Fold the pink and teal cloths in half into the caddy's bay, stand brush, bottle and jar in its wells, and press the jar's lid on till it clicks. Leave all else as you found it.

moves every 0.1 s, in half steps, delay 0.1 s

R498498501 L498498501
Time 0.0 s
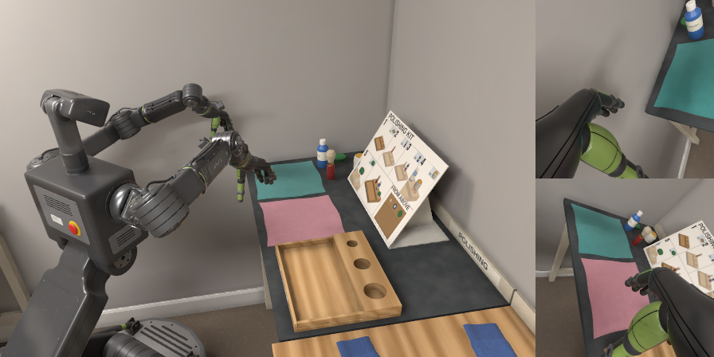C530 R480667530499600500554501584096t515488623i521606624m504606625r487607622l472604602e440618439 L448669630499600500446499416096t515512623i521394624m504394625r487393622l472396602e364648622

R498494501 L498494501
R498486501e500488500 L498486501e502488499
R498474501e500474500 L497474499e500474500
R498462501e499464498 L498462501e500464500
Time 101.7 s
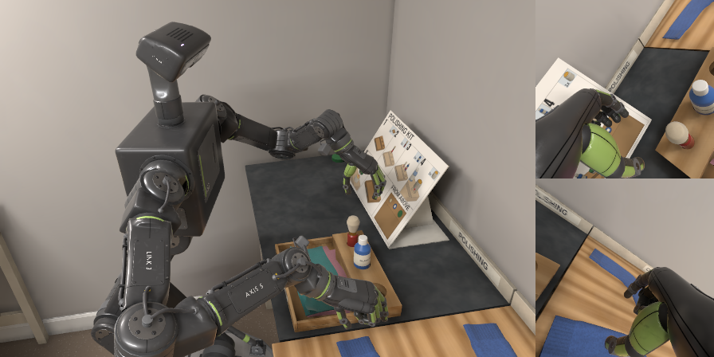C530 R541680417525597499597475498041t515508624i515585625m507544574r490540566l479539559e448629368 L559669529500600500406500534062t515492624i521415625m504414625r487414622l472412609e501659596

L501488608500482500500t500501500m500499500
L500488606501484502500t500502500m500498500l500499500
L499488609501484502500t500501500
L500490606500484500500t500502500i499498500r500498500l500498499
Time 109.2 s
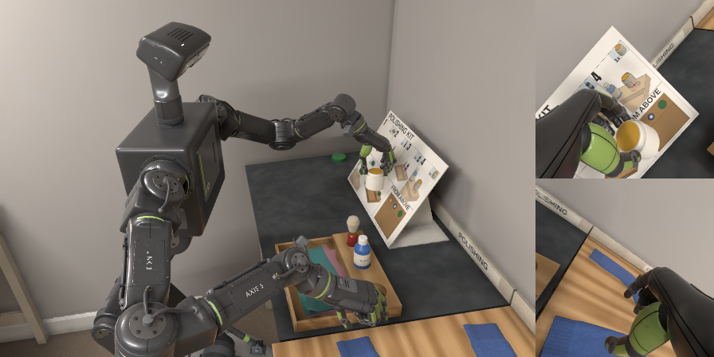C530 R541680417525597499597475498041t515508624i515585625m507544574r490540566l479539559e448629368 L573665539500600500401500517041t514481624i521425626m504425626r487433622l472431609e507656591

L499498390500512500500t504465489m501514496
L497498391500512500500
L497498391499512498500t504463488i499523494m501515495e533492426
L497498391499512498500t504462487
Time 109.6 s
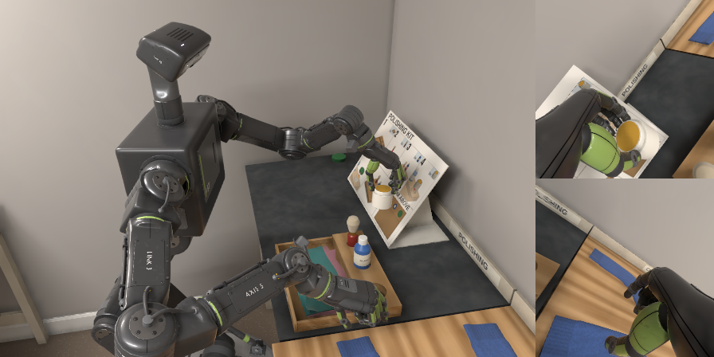C530 R542680417525597499597475498041t515508624i515585625m507544574r490540566l479539559e448629368 L573665515499600501403499525041t515481624i521425626m504425626r487433622l472431609e515655574

L497498393500512500500
L496500393498512501500
L494502394497512499500e521472435
L489508400499512498500e518470443
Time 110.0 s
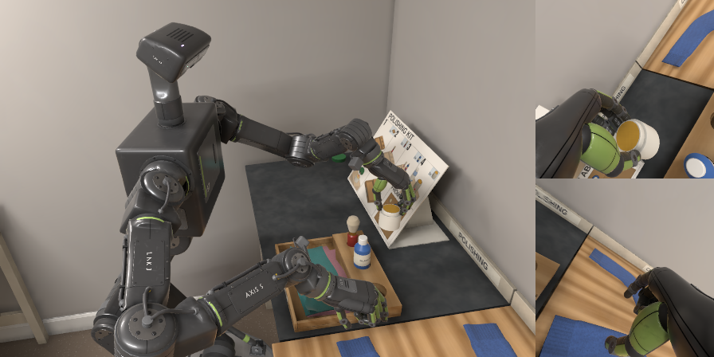C530 R541680417525597499597475498041t515508624i515585625m507544574r490540566l479539559e448630367 L573666490499600500406499534041t514481624i521425626m504425626r487433622l472431609e520652557

L477522413499512498500
L462540424497512499500
L450556439497512499500
L445566448500512500500
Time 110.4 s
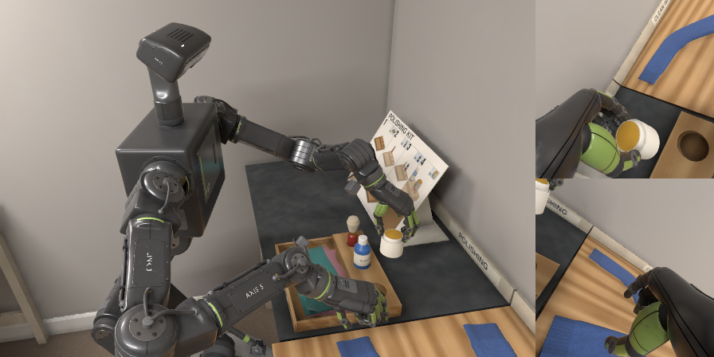C530 R541680417525597499597475498041t515508624i515585625m507544574r490540566l479539559e448630368 L567673471500600500410500543041t514481624i521425626m504425626r487433622l472431609e519654548

L454564461500510500500
L470556475
L486540490498502501500
L493524498
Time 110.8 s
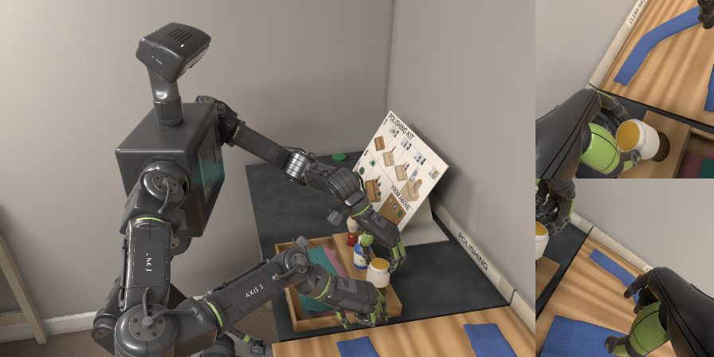C530 R541680417525597499597475498041t515508624i515585625m507544574r490540566l479539559e448630368 L559687463500600500412500548041t514481624i521425626m504425626r487433622l472431609e515660545

L499510503
hold
hold
hold
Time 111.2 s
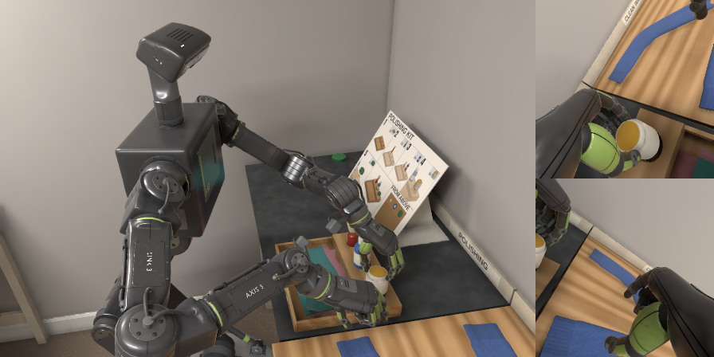C530 R541680417525597499597475498041t515508624i515585625m507544574r490540566l479539559e448630368 L559689463499600500412500548041t514481624i521425626m504425626r487433622l472431609e514661545

hold
hold
L498496507
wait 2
Lt505463487m501516494
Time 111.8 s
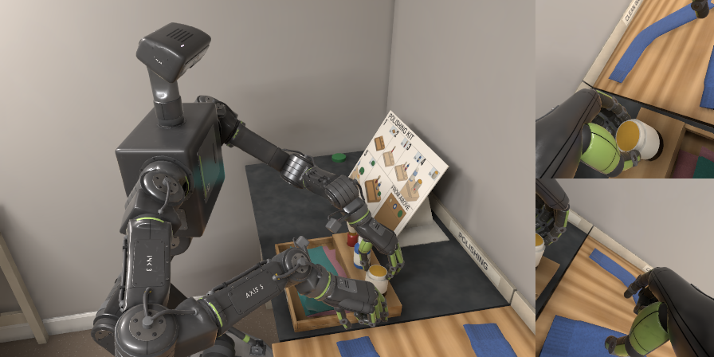C530 R541680417525597499597475498041t515508624i515585625m507544574r490540566l479539559e448630368 L559689464500600500412500548041t514481624i521425626m504425626r487433622l472431609e514661546

hold
hold
L497502503
L497506503
L496508501
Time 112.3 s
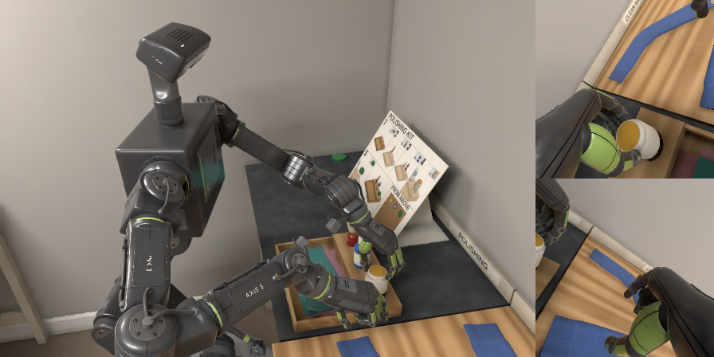C530 R541680417525597499597475498041t515508624i515585625m507544574r490540566l479539559e448630368 L559690464499600500412500548041t515481624i522425626m504425626r487433622l472431609e514662546

L496508501
L496510501
L497510503
L499508503
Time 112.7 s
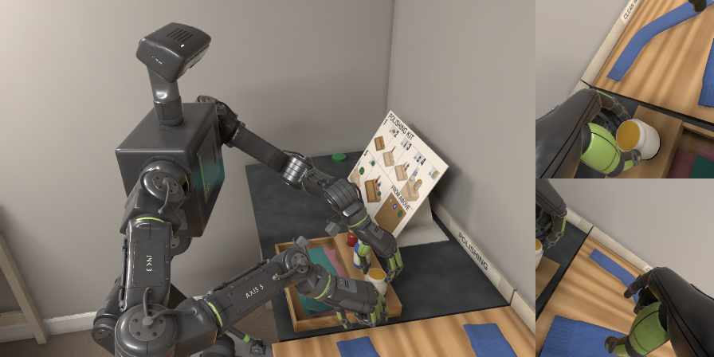C530 R541680417525597499597475498041t515508624i515585625m507544574r490540566l479539559e448630368 L558692463500600500412500548041t515481624i522425626m504425626r487433622l472431609e513663546

L499508503
L497510503
L499510503
L498508501
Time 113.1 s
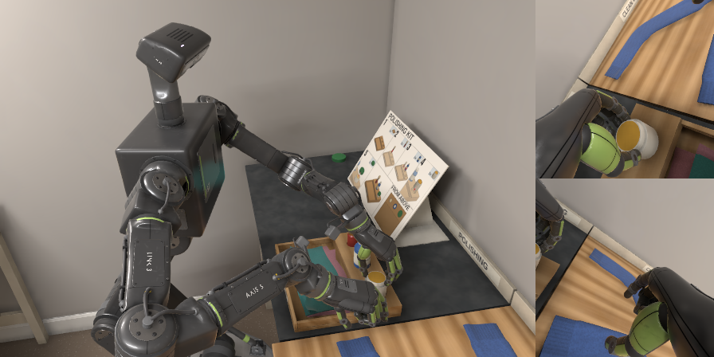C530 R542680417525597499597475498041t515508624i515585625m507544574r490540566l479539559e448630368 L558695464500600500412500548041t515481624i522425626m504425626r487433622l472431609e512664546

L498506501
L499508503
L497508503
L497508503
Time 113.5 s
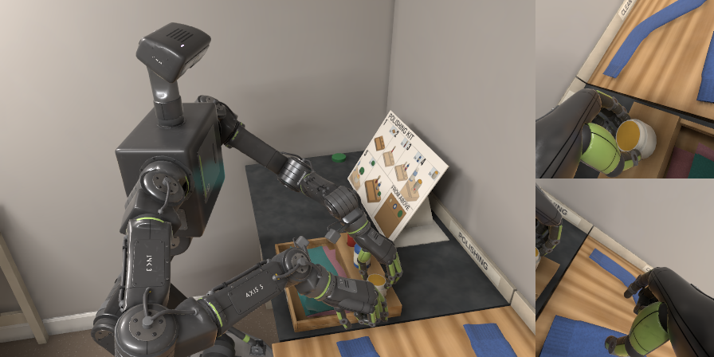C530 R541680417525597499597475498041t515508624i515585625m507544574r490540566l479539559e448630368 L558697464500600500412500548041t515481624i522425626m504425626r487433622l472431609e512665546

L498506501
hold
hold
hold
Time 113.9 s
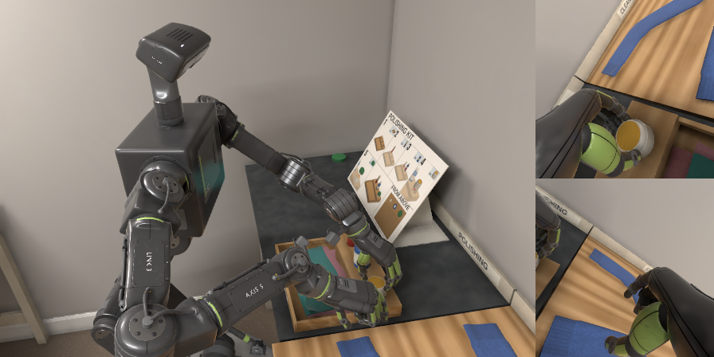C530 R541680417525597499597475498041t515508624i515585625m507544574r490540566l479539559e448630368 L558698464500600500412500548041t515481624i522425626m504425626r487433622l472431609e511665546

L499500503t502480496i499512498m500509498
Lt500499500i500500501m500500501
Lt500502500i500498500m500498500r500498500l500498500
Lt500504500i500496500m500495500r500495500l500495500
Lt500507499i500494499m500493499r500489500l500487500
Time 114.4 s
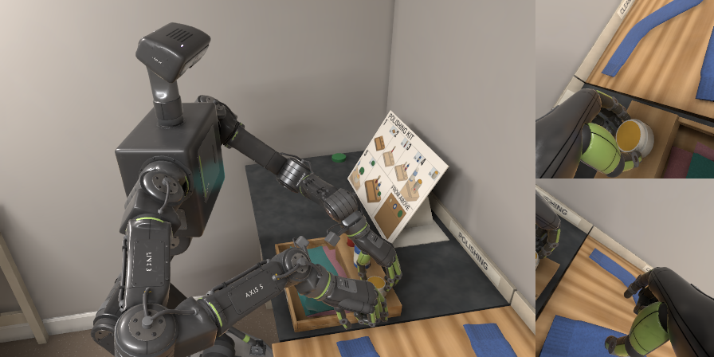C530 R541680417525597499597475498041t515508624i515585625m507544574r490540566l479539559e448630368 L558698463500600500412500548046t516484625i522423626m504424626r487432622l472430609e511665546

Lt500505499r500489500l500490500
Lt500501500i499500499m500500499r500493500l500493500
Lt500498501
Li500502500m500502500
